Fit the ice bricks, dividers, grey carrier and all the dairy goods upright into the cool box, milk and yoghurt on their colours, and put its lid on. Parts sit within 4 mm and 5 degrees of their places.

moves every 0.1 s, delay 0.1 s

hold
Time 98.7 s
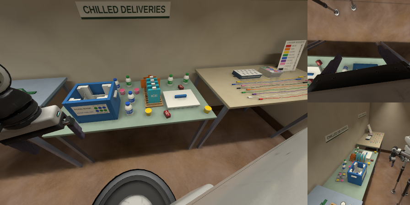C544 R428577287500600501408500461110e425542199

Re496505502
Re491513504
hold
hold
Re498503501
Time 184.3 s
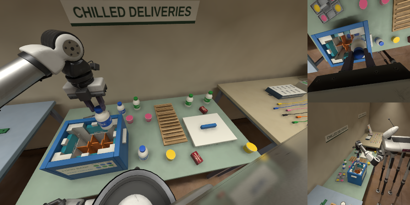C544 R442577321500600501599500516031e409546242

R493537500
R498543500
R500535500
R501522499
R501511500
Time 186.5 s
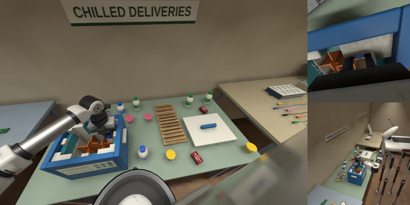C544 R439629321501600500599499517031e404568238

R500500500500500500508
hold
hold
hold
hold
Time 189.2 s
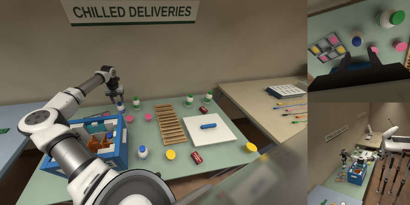C544 R437627385501600500598500517051e417567295

R499509506
R500504503
hold
hold
hold
R498505503
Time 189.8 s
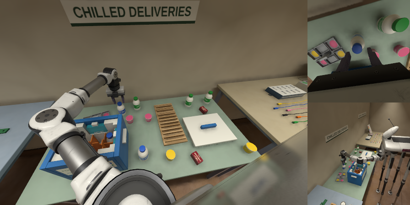C544 R436630388500600500598500517051e419569298

R497510507
R498513506
R499512503500500500471
R499507501
R500503500
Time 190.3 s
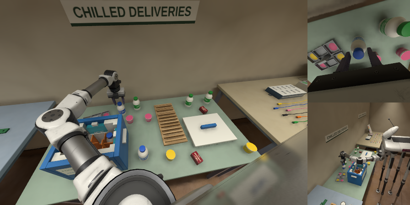C544 R435635390500600500598500517051e420572300

hold
hold
hold
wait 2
R500490499
R499478495
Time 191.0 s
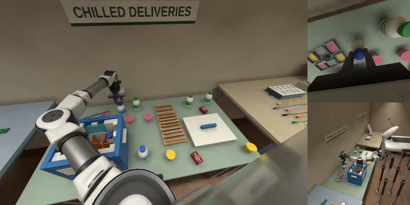C544 R436636390500600500598500518031e420572300

R497463486
R495452476
R494446468e486474471
R493445463e486475467
R493445460
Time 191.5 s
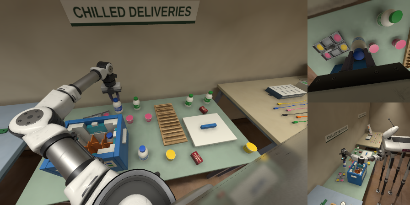C544 R434616380500600501598500517031e416562291

R492445459
R492445459
R492447458
R492453453
R491461447
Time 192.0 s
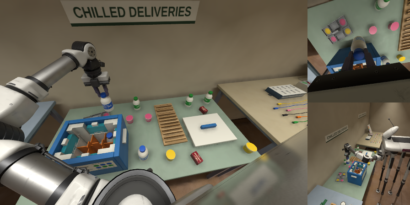C544 R430588359500600500598500517031e411548272

R489473440
R488485437
R489496440500501499500
R491505448
R494515465e502504461
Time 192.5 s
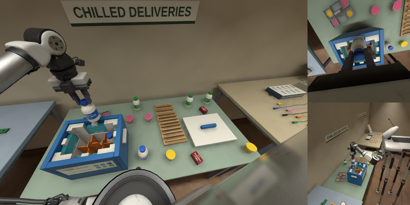C544 R425577329500600501599500517031e409545243

R497525481e503501474
R499536492499500500500e499509486
R499543497e495518493
R500536500e495517497
R500523500e497511498
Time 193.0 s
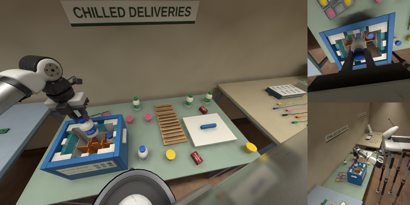C544 R423592318500600500599500516031e409550230

R500511500e499505499
R500504500
hold
hold
hold
R500506501
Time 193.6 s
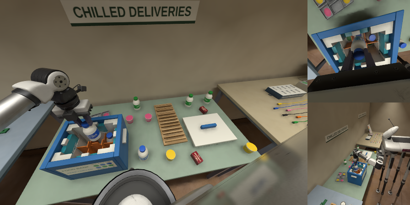C544 R423598318500600500599500516031e408553230

R499515502
R499527502
R500535501
R501540500
R500541500
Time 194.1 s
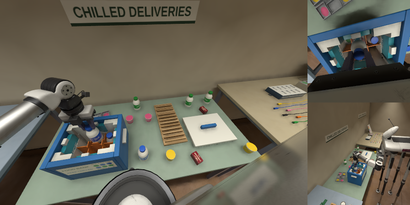C544 R423609319500600500599500516031e407558230

R500540500
R500536499
R501526499
R501516500
R500507500
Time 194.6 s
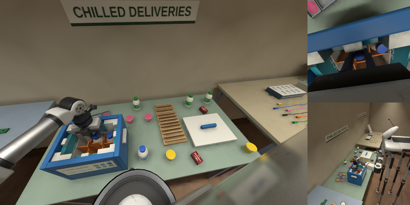C544 R423629319500600500599500517031e405567230

R500503500500500500510
R500501500500500500508
hold
R500500500
hold
